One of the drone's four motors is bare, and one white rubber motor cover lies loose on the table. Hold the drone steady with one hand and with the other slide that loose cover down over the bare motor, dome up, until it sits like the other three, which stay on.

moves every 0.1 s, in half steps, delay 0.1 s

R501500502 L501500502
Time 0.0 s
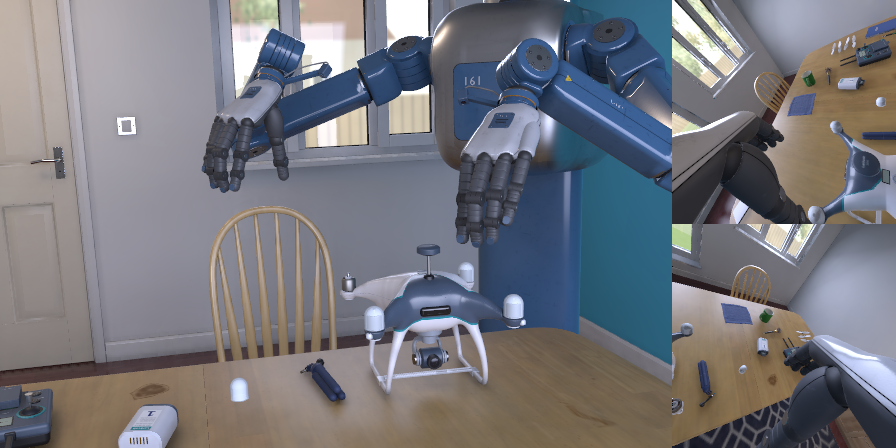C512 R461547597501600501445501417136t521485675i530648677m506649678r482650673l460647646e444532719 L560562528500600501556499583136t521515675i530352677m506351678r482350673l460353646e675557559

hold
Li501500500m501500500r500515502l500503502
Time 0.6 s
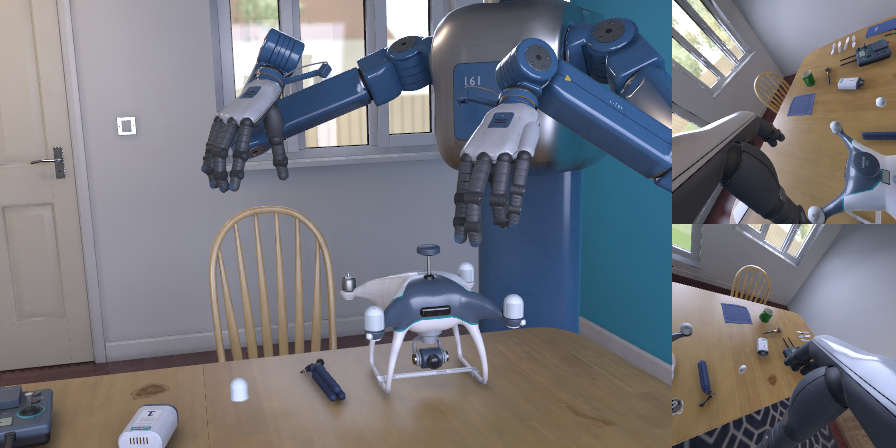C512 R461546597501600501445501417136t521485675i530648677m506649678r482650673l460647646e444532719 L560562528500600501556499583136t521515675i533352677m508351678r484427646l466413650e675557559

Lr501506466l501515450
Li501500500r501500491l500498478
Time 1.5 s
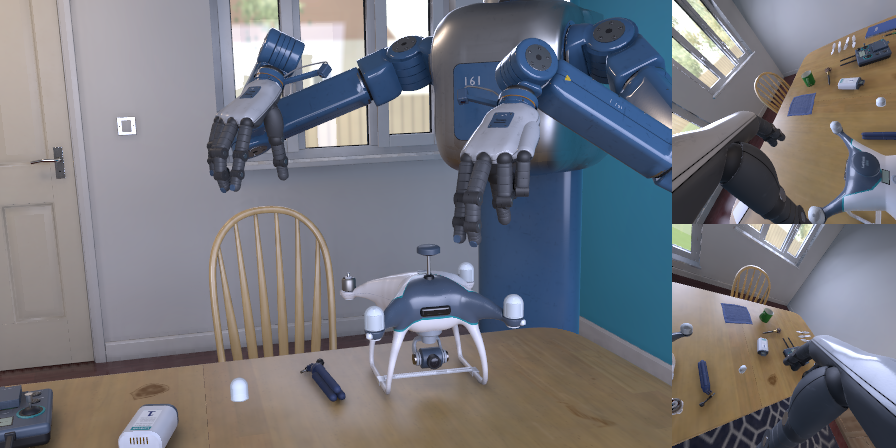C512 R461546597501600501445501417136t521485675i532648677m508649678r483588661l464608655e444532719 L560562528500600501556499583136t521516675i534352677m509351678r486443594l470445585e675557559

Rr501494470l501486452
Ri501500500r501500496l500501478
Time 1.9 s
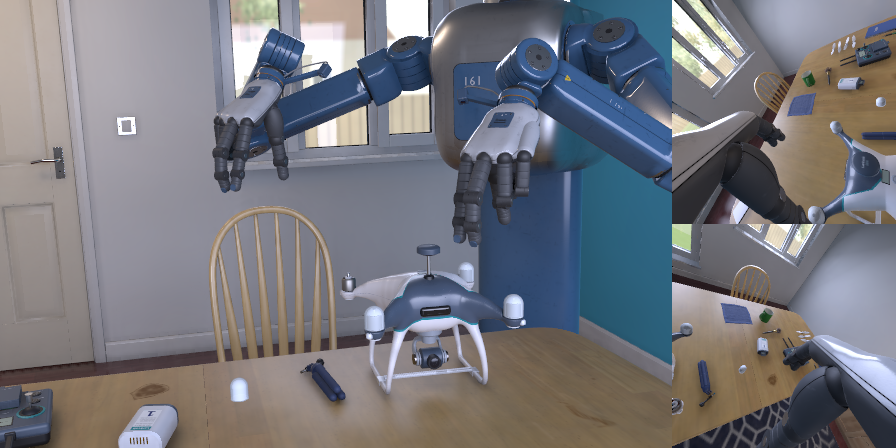C512 R461546597501600501445501417136t521484675i533648677m509649678r485556599l469555589e444532719 L560562528500600501556499583136t521516675i534352677m509351678r486443594l469445585e675557559

R502518489500498500500t500507502i500490501m500493500 L510506510498502507500t500493502i500510501m500507500
R499534478500496500500t500509501i500489500m500490500 L515510517497502512500t500491501i500511500m500510500
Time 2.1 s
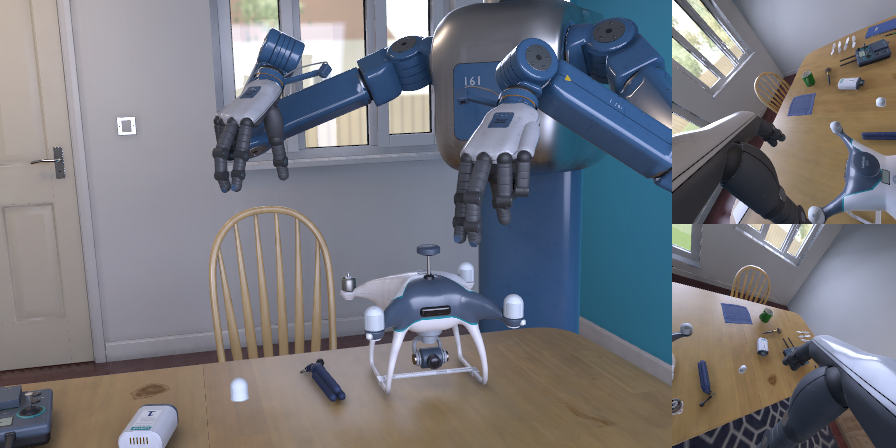C512 R461547597501600501445501417136t521485675i534645678m509648678r486557595l470556585e444532719 L560562529500600501556500583136t521515675i534355678m509352678r486443594l469445585e675557560

R497544470498494501500t500510501i500491500m500490500 L518512521495504516500t500490500i500510499m500511500
R495558459498494501500t500511500i500490500m500489500 L523518528493504520500t500489500i500510500m500511500
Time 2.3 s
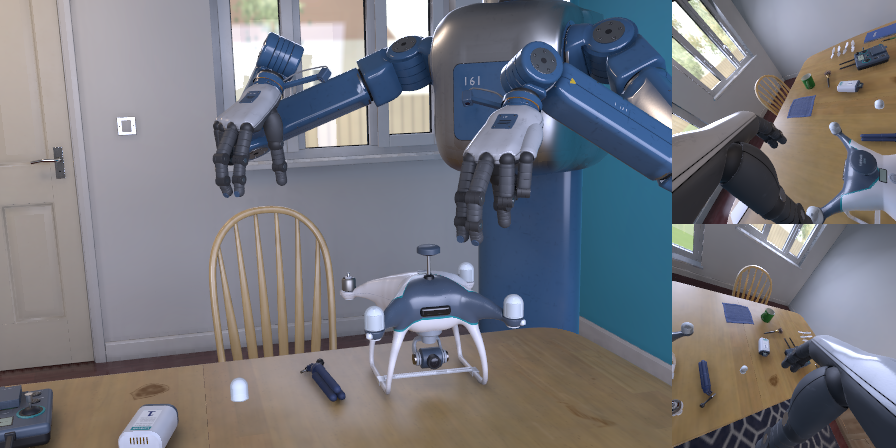C512 R461550595501600501446501416128t522491677i534637678m509642678r486557594l470556585e444533718 L561562530496600499556503583127t522509677i534363678m509358678r486443594l469445585e678558561

R496570451498492501500t500510500i500490500m500489500 L527522533493506525500t500490500i500510500m500511500
R493582443498490501500t500509500i500489500m500489500 L530526537491506529500t500490500i500510500m500510500
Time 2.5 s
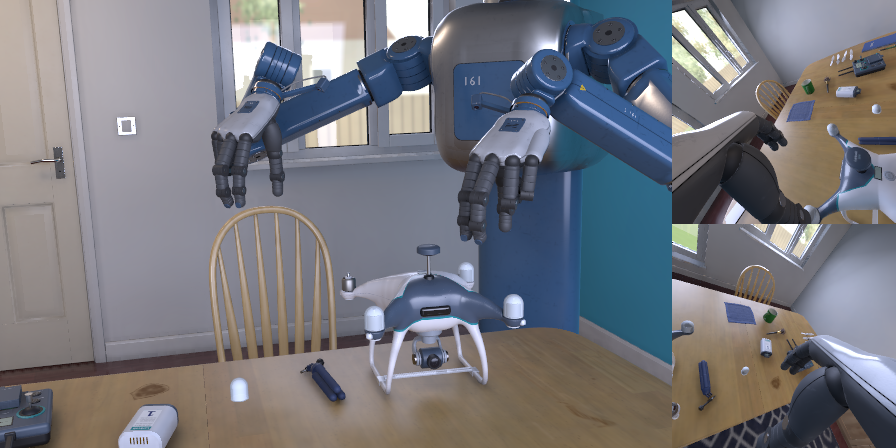C512 R460555591501600501448501415114t522498677i533631678m509635678r486557594l470556584e445536717 L562564532490599497557508582113t522502677i534370678m509365678r486443594l469445585e685561565

R492590436498490501500t500509500i500490500m500489500 L534528542491508532500t500489500i500510500m500510500e612514561
R490594433498490501500t500509500i500490500m500489500 L535528544491508534500t500489500i500510500m500511500e619500564
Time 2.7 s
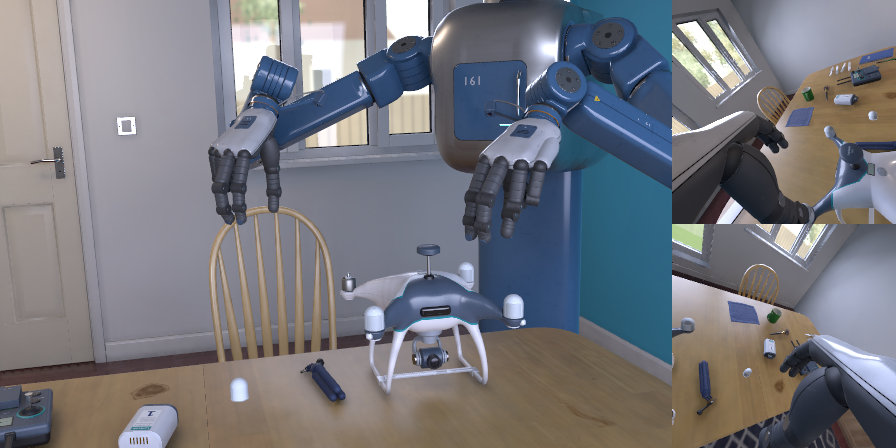C512 R459563585501600501451502413101t522504677i533624678m509628678r486557594l470556584e447539714 L564566535480598495558516580100t522496677i534376678m509372678r486443594l469445585e694564570

R492594432497490502500t500509500i500489500m500489500 L534528542492508533500t500490500i500511500m500511500e612498567
R490596433497490502500t500509500i500489500m500490500 L529526539491506529500t500490500i500505500m500511500e590504568
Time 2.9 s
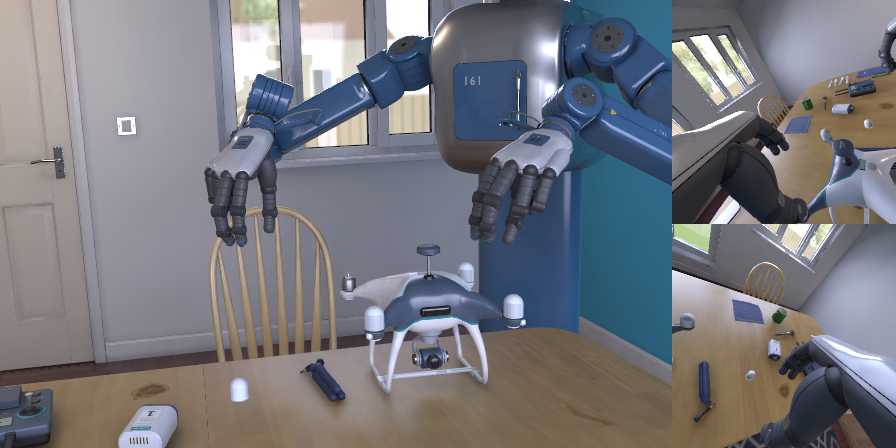C512 R458572578501600502454502411088t522510677i533618678m509621678r486557594l470556584e449543710 L567568540469595492558525578086t522489677i534382678m509379678r486443594l469445585e707564577

R490598433497490502500t500509500i500489500m500490500 L522524533493506525500t500491500i500504500m500505500e571504562
R490598433497488502500t500509500i500495500m500489500 L517518527495504521500t500497500i500502500m500504500
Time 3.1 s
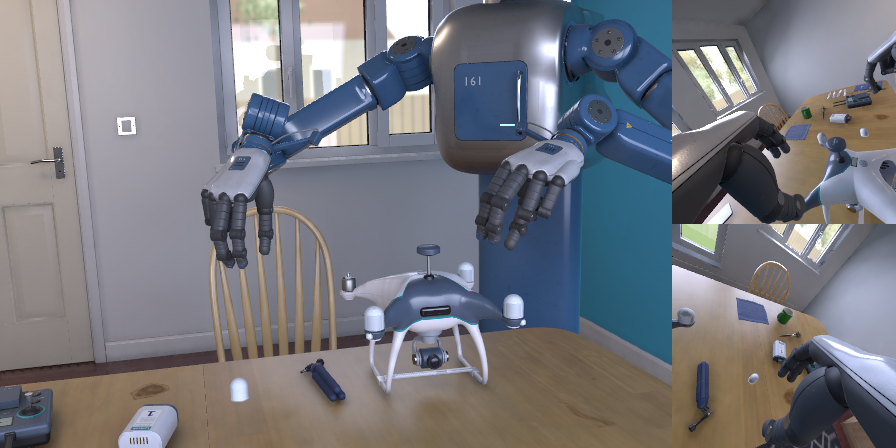C512 R457581571501600502458502409076t522515677i533610678m509614678r486557594l470556584e452546706 L569570543460591490556534575074t522483677i534388678m509386678r486443594l469445585e717564584

R490598433497488502500t500510500i500494500m500495500 L514516519496504515500t500497500
R488592434495490504500t500510500m500495500 L510510513497502510500i500502500m500503500r500500499l501500499
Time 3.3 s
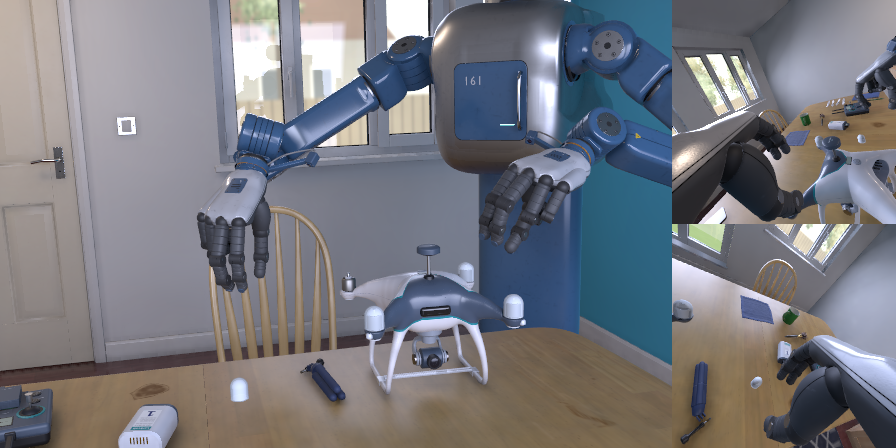C512 R456591564501600502461503408064t522521677i533605678m509607678r486557594l470556584e455549701 L571572546453587489555539574068t522478677i534389678m509388678r486443594l469445585e723565590

R489586438494492502500t500500499i500498500m500498500 L505506506t500495499i500503499m500504499r500500496l501499496
R492578446496492501500t500503499i500496499m500494499r500501497l500500498 L502502503t499500500i500501500m501500500r501500500l501500500
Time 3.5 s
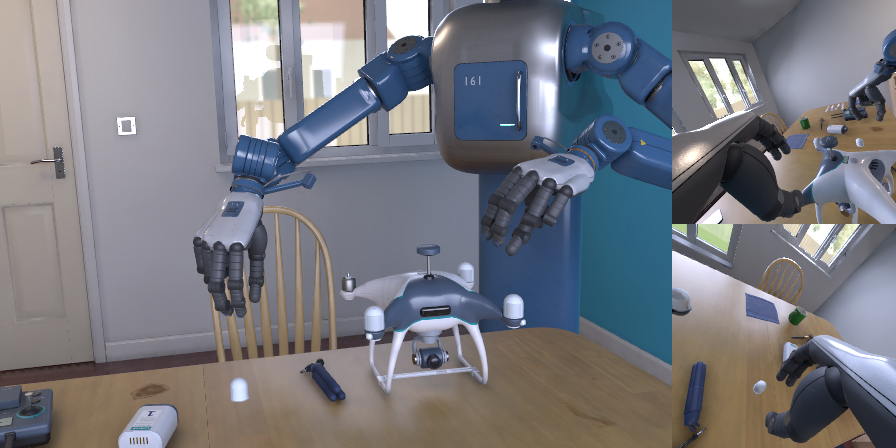C512 R455600557501600502465502406055t522527677i533602678m509605678r486557594l470556584e458552695 L572573547450586488554542573066t522477677i534390678m509390678r486443594l469445585e726565594

R493568453497492502500i500499500m500498500r500500499l501500500 Li500499500m500499500r500500501
R494552462495494504500t500502500i500499500m501500500e519504461 Lt500502500
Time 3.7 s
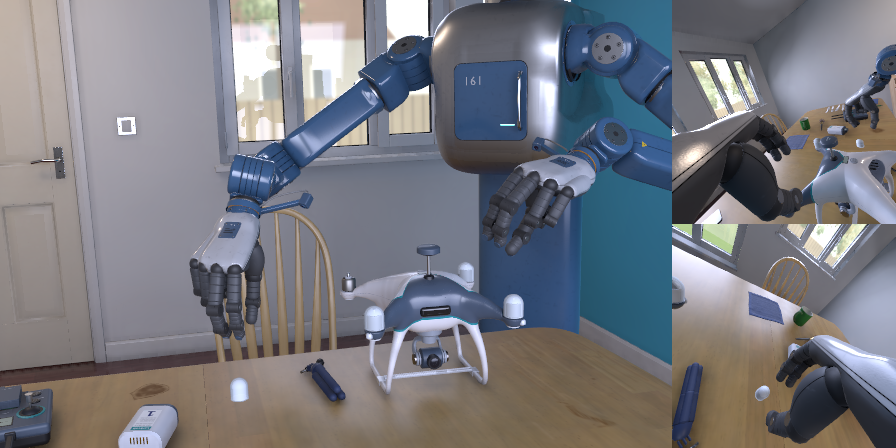C512 R454609552501600502468502405053t522527676i533601678m508602678r486557594l470556584e461554691 L572573547449585488554542573061t522475676i534392677m509392677r486443591l470444583e726565594

R496540471495496504500t500505500i500499500m500499500r499500498l500500499
R495526484t500502500i500501500m501500500r499500501l500500501
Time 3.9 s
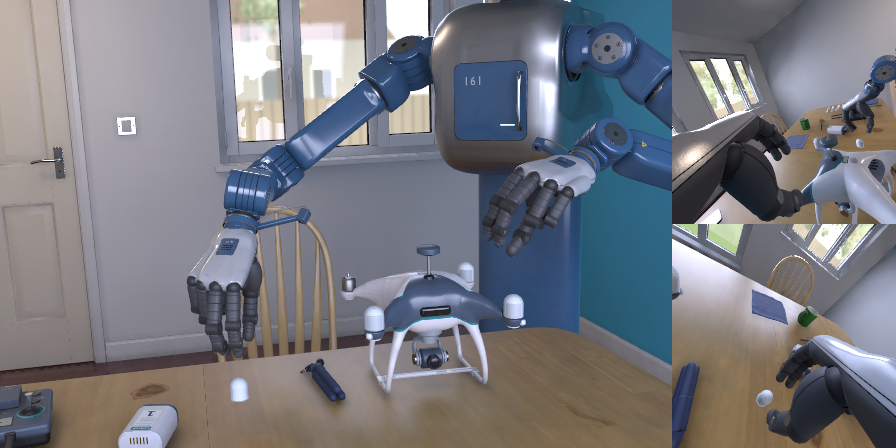C512 R454614547501600502471502404050t522529676i534600678m509601678r486557593l470556584e463555686 L572573547449585488554542573065t521477677i534391678m509391678r486443593l470445585e726565594

R500512493t500502500i500500499m500498500r500500501l500500501
Ri500502500m500501500
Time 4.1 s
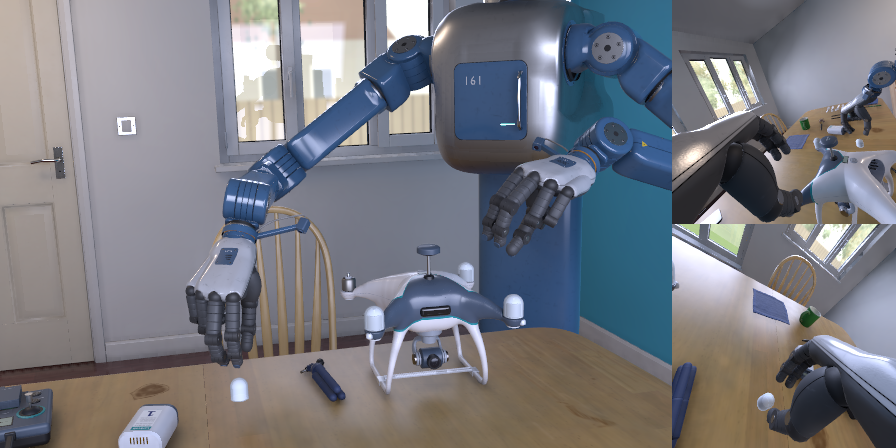C512 R453617545500600501471501404047t522532676i533599678m509600678r486557592l470556583e464555685 L572573548449585488554542573065t521477676i534391678m509391678r486443593l470445585e726565594

Ri500501500
hold
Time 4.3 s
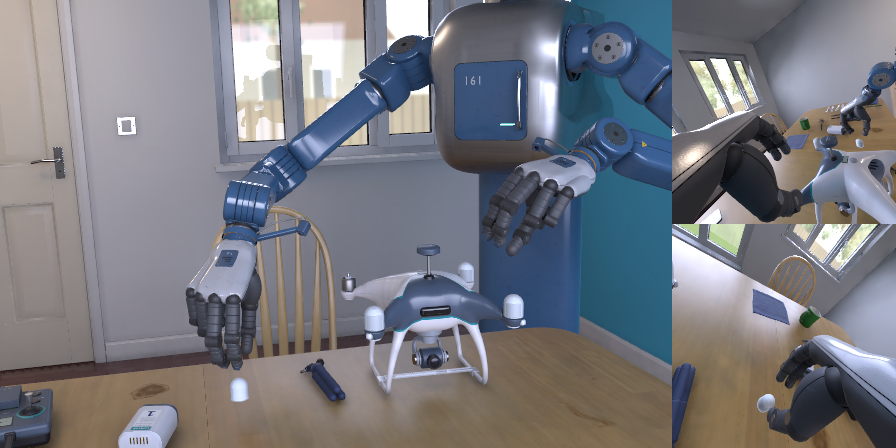C512 R453618545500600501471500404047t522532676i533600677m509600678r486557594l470556585e465555685 L572573548449585488554542573065t521477676i534391678m509391678r486443593l470445585e726565594

hold
hold
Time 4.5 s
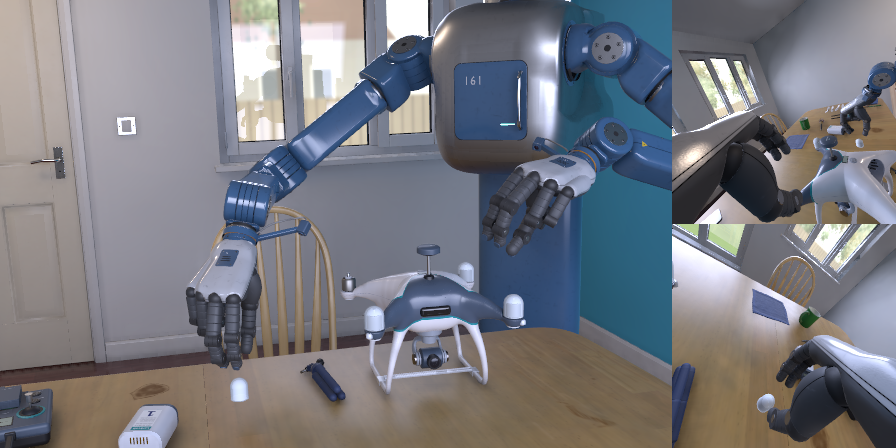C512 R453618545499600500471500404048t522532676i534601678m509601678r486557594l470556585e465555685 L572573548449585488554542573065t521477676i534391678m509391678r486443593l470445585e726565594

hold
R500502503 L501502504
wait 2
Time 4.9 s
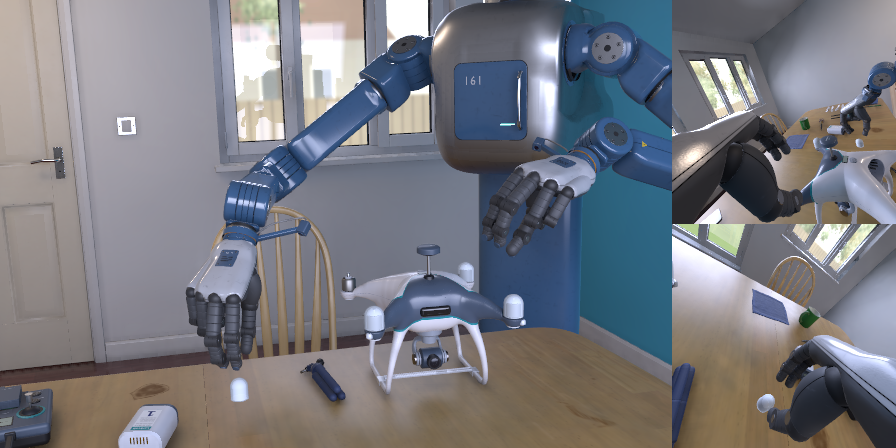C512 R453618545499600500471500404048t522532676i534601678m509601678r486557594l470556585e464555685 L572573548449585488554542573065t521477676i534391678m509391678r486443593l470445585e726565594

hold
R498514501 L494512502t500498500i500502500m500502500
R498528501 L488526501t500499500i500499500m501500500
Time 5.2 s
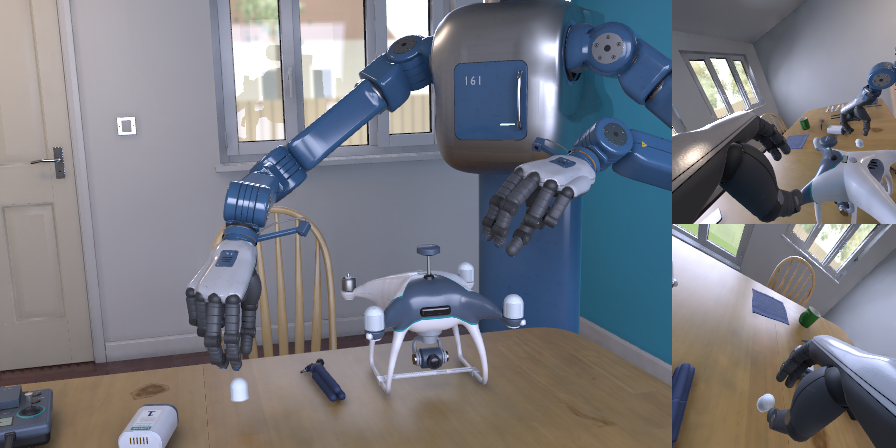C512 R453618545499600500471500404048t522532676i534601678m509601678r486557594l470556585e464556685 L572573548449585488554542573065t521477676i534391678m509391678r486443593l470445585e726565595

R497546500 L482544499t500498500i500500501r500500499l500500499
R497552500 L478554497i500501500m500501500r500500501l501500500
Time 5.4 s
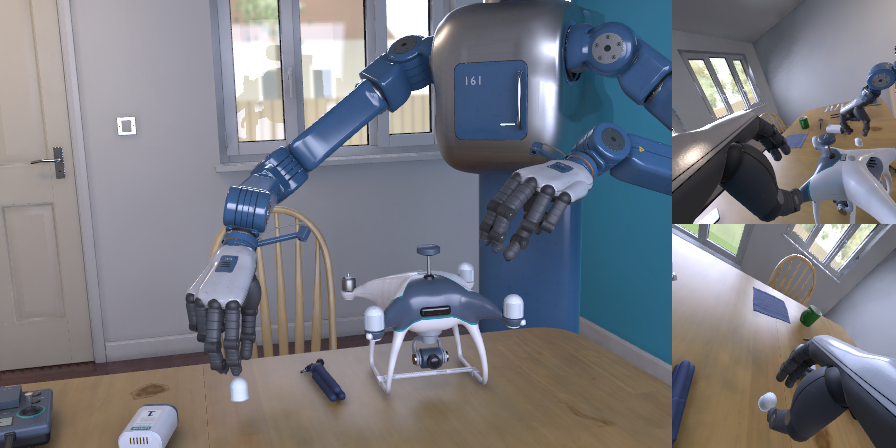C512 R453621545500600500471500404048t522532676i534601678m509601678r486557594l470556585e465556685 L570576548449585488554542573063t521476676i534391678m509391678r486443593l470445585e725567595

R500548500 L472566496t500499500i500501500m499500500l501500500
R501536502 L469570495t500499500m500501500r500500499l500500499
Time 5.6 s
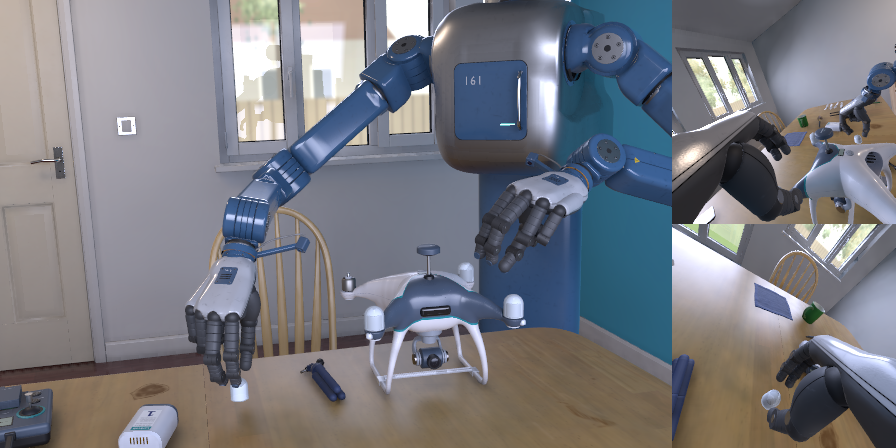C512 R452627544500600501471500404048t522532676i534601678m509601678r486557594l470556585e467558684 L568582547449585489554542573062t521475676i534392678m509392678r486443594l470445584e723570597

R500518503 L470566497
R500508503 L473556497r500500498
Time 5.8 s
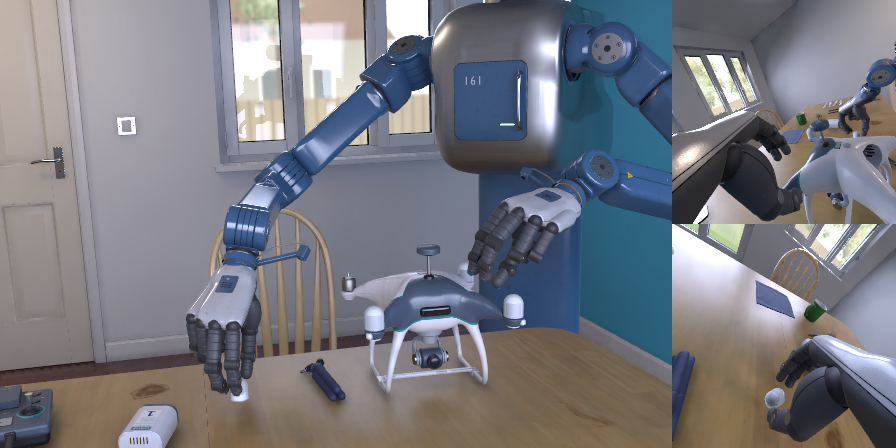C512 R452630544500600500471500404048t522532676i534601678m509601678r486557594l470556585e468559683 L565589546449585489554542573062t522475676i534392678m509392678r486443593l470445584e720574599

L477542499i500501500m500501500r500500501l500500501
L484530499m499500500
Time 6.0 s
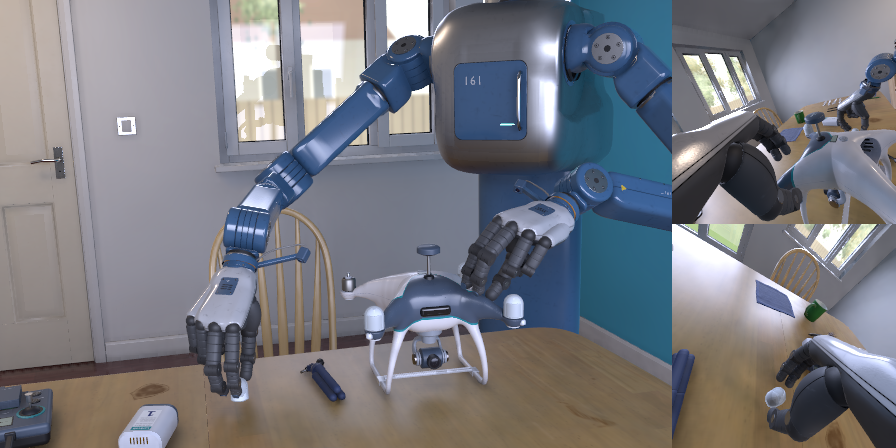C512 R452630544500600500471500404048t522532676i534601678m509601678r486557594l470556585e468559684 L562594546449585489554542573061t522475676i534392678m509392678r486443592l469445583e717577601

L492516499r500500501l501500500
Lt500499500r500500499l501500499
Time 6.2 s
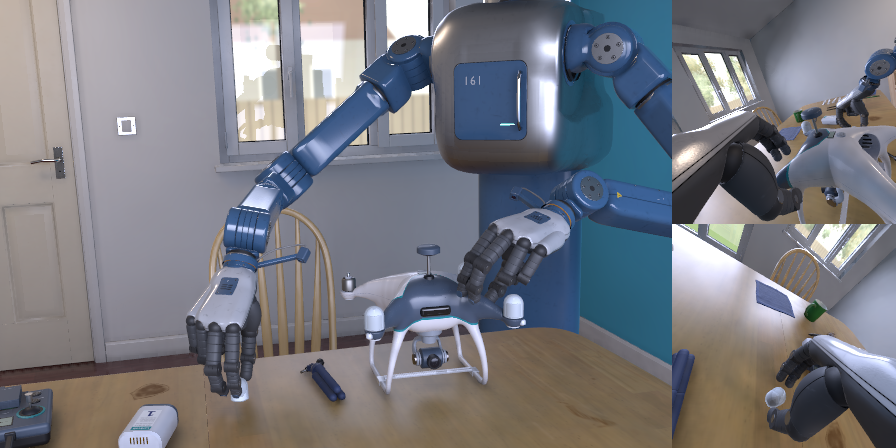C512 R452630544499600500471500404048t522532676i534601678m509601678r486557594l470556585e468559684 L561597546449585489554542573061t522475676i534392678m509392678r486443593l469445584e715579602

Lr500500498
Rt500501500i500499500m500499500 Li500501500m501501500r500500501l500500501
Rt500504500i500496500m500495500 Lt500496500i500505500m501504500
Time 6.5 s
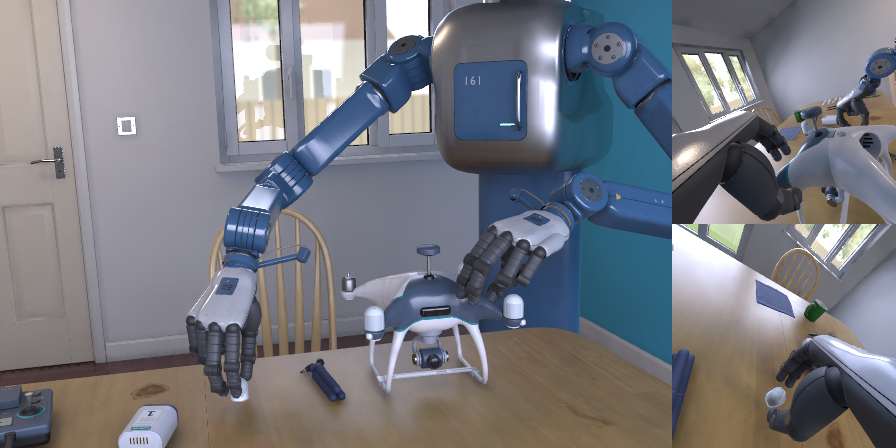C512 R452630544499600500471500404048t522532676i534601678m509601678r486557594l470556585e468559684 L560597545449585488554542573060t522474676i534392678m508392678r486443592l470445583e715579603

Rt500508500i500492500m500492500
Rt499510500i500490500m500490500 Lt500496500i500505500m500505500
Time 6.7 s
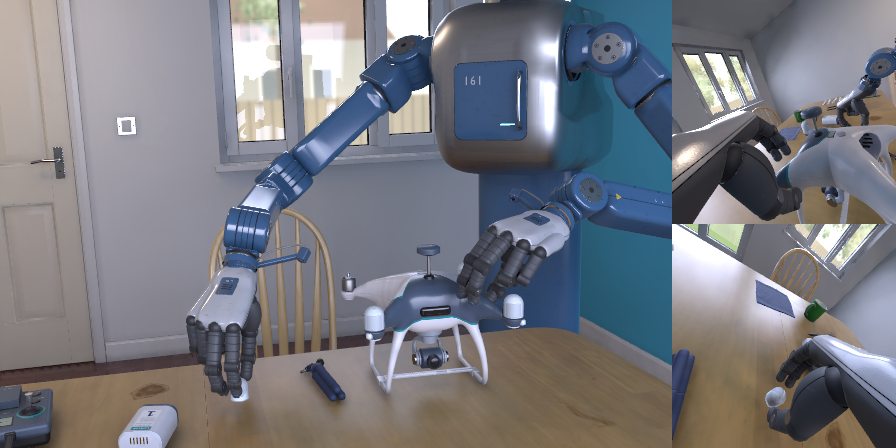C512 R452630544499600500471500404046t522533676i533600678m509600678r486557594l470556585e468559684 L560597546449585488554542573058t522473676i534394678m509393678r486443594l470445584e715580603

Rt499510500i500490500m500490500 Lt500497500i500505500m500505500
Rt500499500i500501500m500499500r500500499l500500499 Lt500497500i500505500
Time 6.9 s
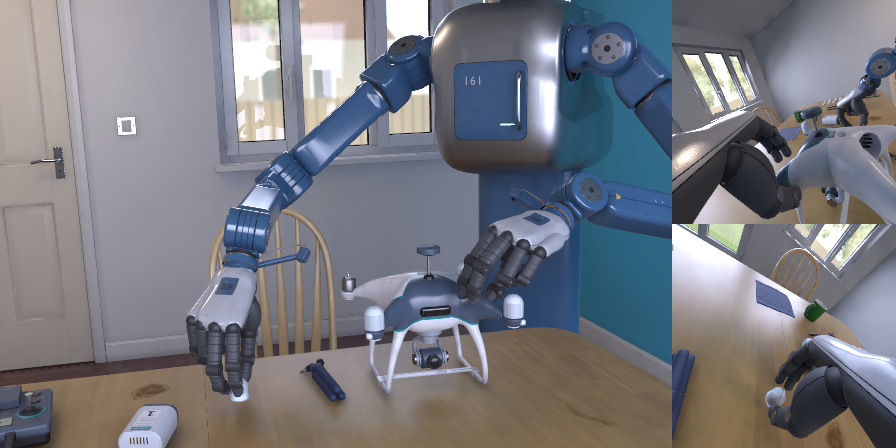C512 R452630544499600500471500404033t522539676i534593678m509594678r486557594l470556585e468559684 L560597546449585488554542573052t522470676i534398678m509396678r486443594l470445585e715580603

Rt500499500i500501500m500499500 Lt499497500i500505500m500505500
Rt500501500i500497500m500498500r499500500l501500500 Lt499496500i500505500m500504500
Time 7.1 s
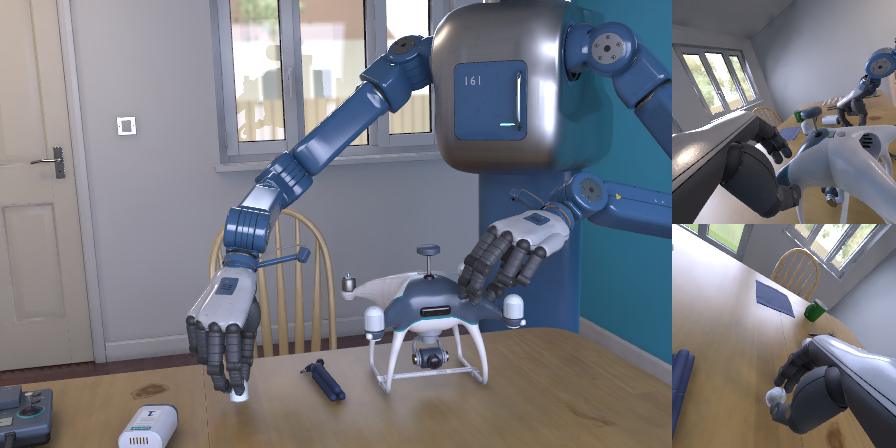C512 R452630544499600500471500404026t521543677i534590678m509589678r486557594l470556585e468559684 L560597546449585488554542573047t522469676i534401678m509400678r486443594l470445585e715580603

Rt500504500i500495500m500496500r500500501l501500501 Lt500496500i500505500m500505500
Rt500505500i500496500 Lt500496500i500505500m500504500
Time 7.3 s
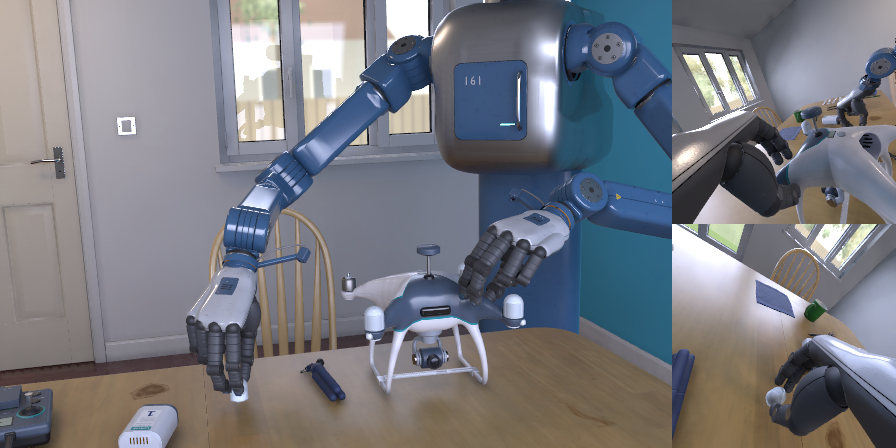C512 R452630544499600500471500404028t521541676i534591678m509589678r486557593l470556584e468559684 L560597546449585488554542573042t521467677i534404678m509403678r486443594l470445585e715580603

Rt500502500i500499500m500499500r500500499l500500499 Lt500496500i500505500m500504500
Lt500496500i500505500m500505500
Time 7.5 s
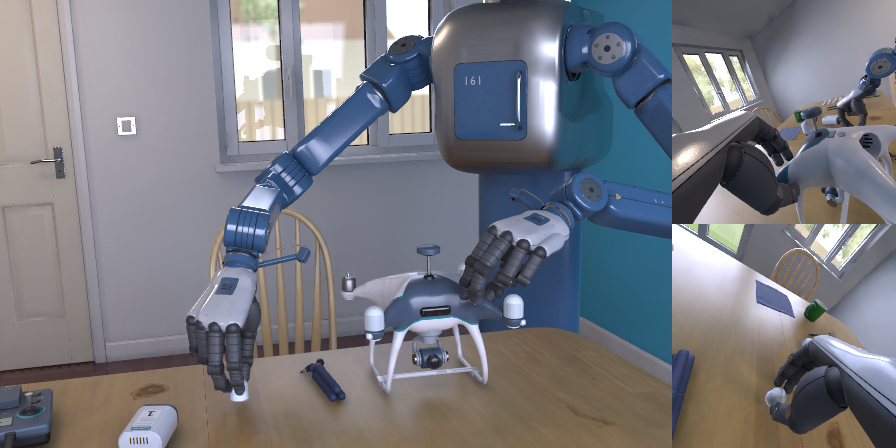C512 R452630544499600500471500404024t521543677i534588678m509587678r486557594l470556585e468559684 L560597546449585488554542573037t521464677i534407678m509405678r486443594l470445585e715580603

Rt500502500i500499500m500498500r500501498 Lt500496500i500500499
Rl500500499 Lt500496500i500499500m500505500
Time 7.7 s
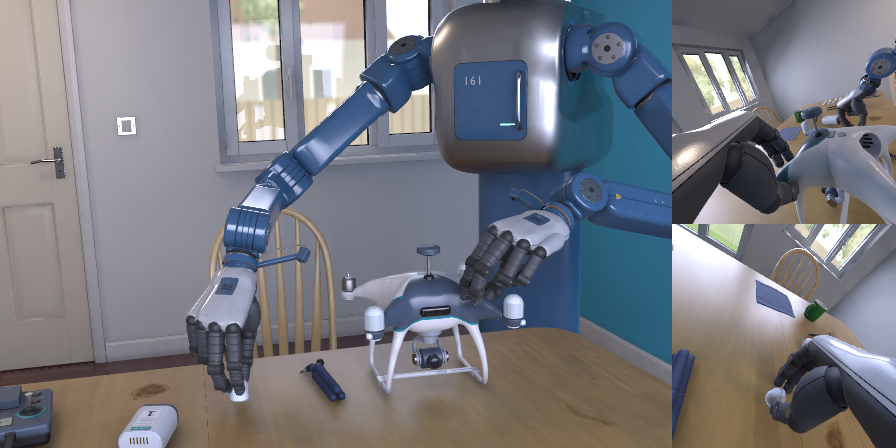C512 R452630544499600500471500404023t521543677i534588678m509588678r486557593l470556584e468559684 L560597545449585488554542573032t521462677i534409678m509408678r486443594l470445585e715580603

Lt500501500m500505500
Rt500503499i500498499m500498499r500500499 Lt500501500m500505500
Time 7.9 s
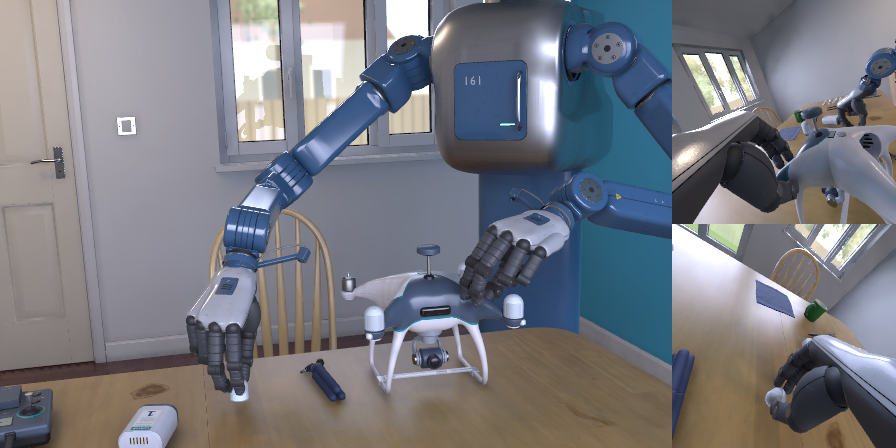C512 R452630544499600500471500404023t521544677i534588678m509587678r486557592l470556583e468559684 L560597545449585488554542573030t521460677i534408678m509411678r486443594l470445585e715580603

Lm500505500
Lt500498500i500502500m499500500r500500499
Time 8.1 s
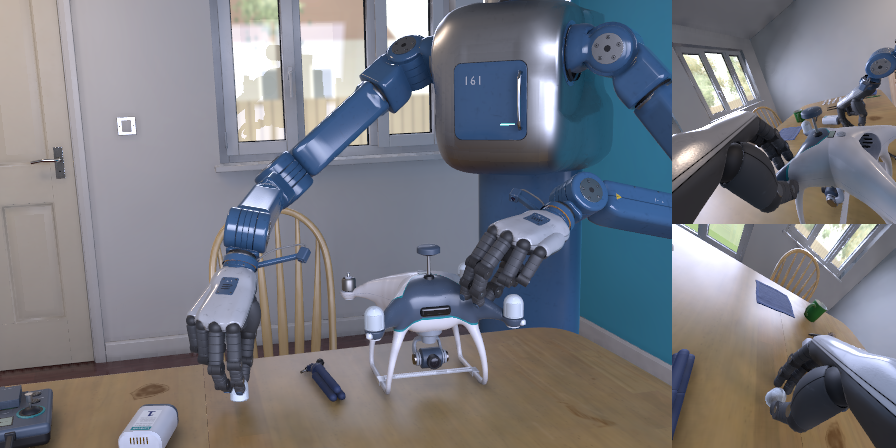C512 R452630544499600500471500404021t521544677i534587678m509586678r486557591l469556583e468559684 L560597545449585488554542573029t521461677i534408678m509415678r486443594l470445585e715580603

Lm500499500l501500499
Lr500500498l501500498
Li500501499
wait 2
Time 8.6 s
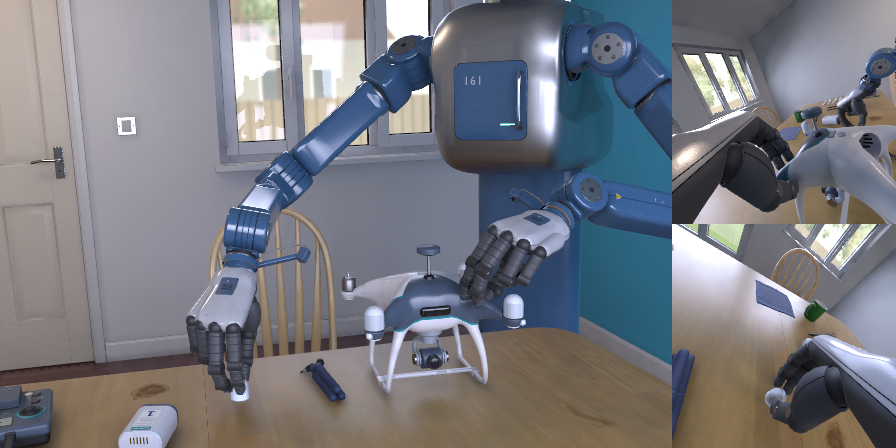C512 R452630544499600500471500404021t521544677i534587678m509586678r486557591l469556583e468559684 L560597546449585488554542573028t521460677i534408678m509413678r486443592l470445583e715580603

L500504503t500496499i499503499m500502499r500499498l500499498
L500506503r500499497l500499497
L500508503t500495499r500499496l500499497
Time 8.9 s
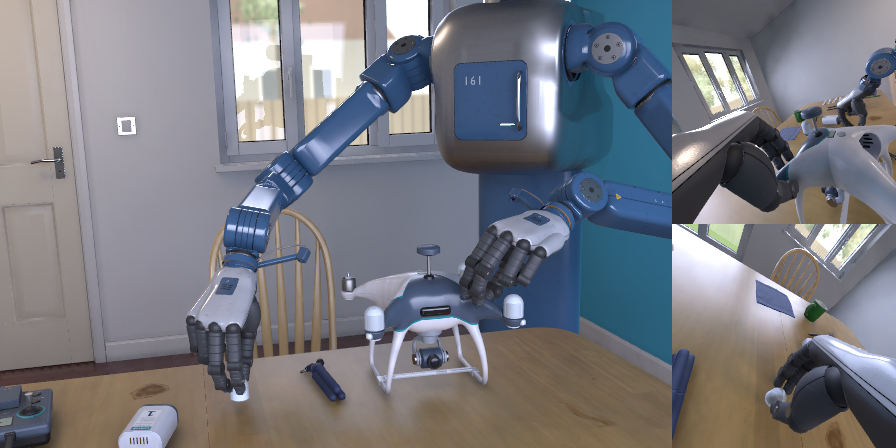C512 R452630544499600500471500404021t521544677i534587678m509586678r486557591l469556583e468559684 L560597546449585488554542573028t521460677i534408678m509414678r486443592l470444582e715580603

L501510502i500504499r500499496l500499497
L501510502t500495499m500502499r500499496l500499497
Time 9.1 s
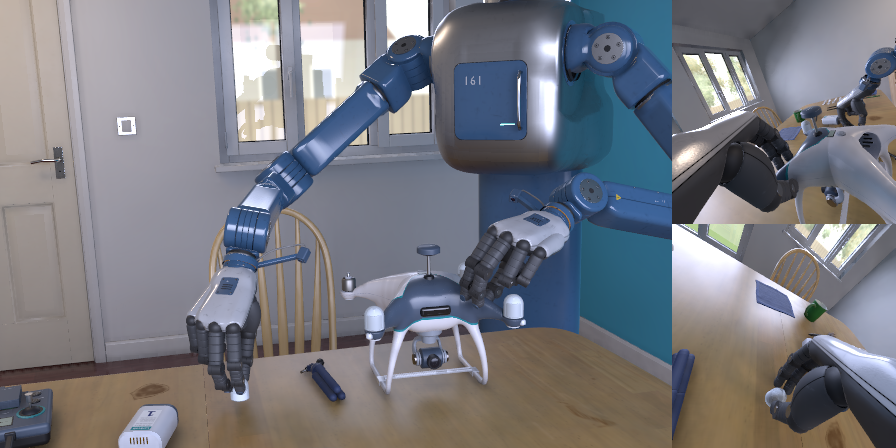C512 R452630544499600500471500404021t521544677i534587678m509586678r486557591l469556583e468559684 L560597546449585488554542573027t521459676i533408678m509414678r486442589l470443580e715580603

Lt500495499m499503499r500499496l500499497
Lt500495499i499505499r499499497l501499497
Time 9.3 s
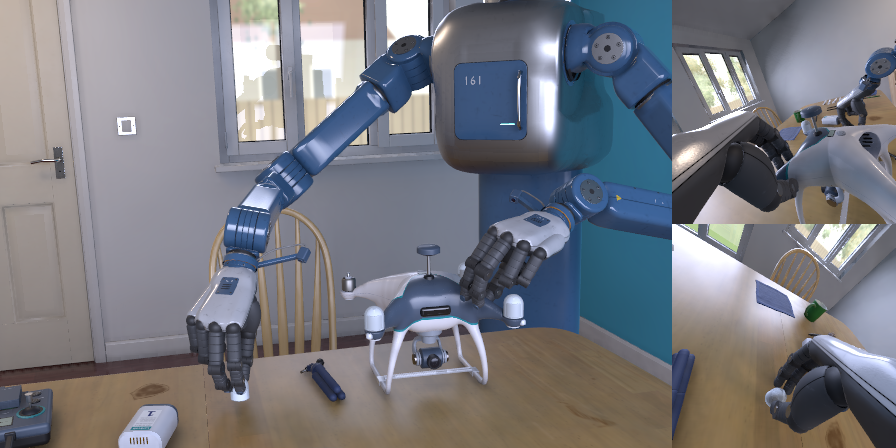C512 R452630544499600500471500404021t521544677i534587678m509586678r486557591l469556583e468559683 L560597546449585488554543573026t521459676i534408678m509414678r486442586l469443578e715580603

Lr499499497
L500508503500500500500m500503499l500500498
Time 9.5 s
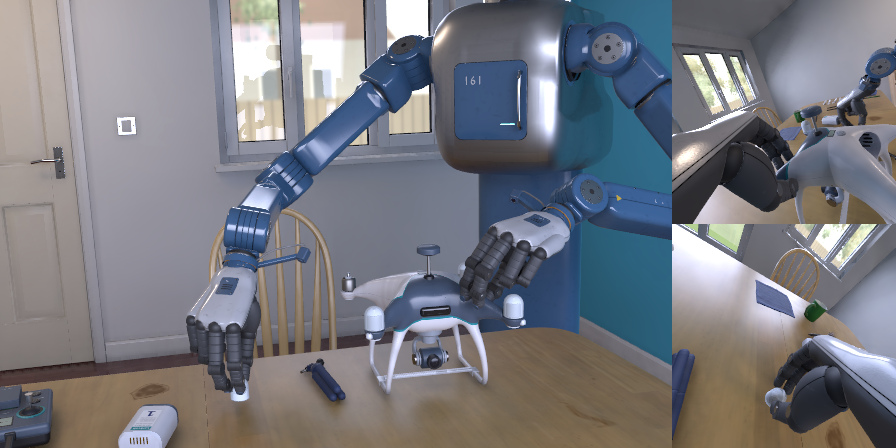C512 R452630544499600500471500404021t521544677i534587678m509586678r486557591l469556583e468559683 L560597546449585488554542573026t522459676i534408678m509414678r486441584l469442576e715580603

Lr500499498
hold
R501498502
R501492502
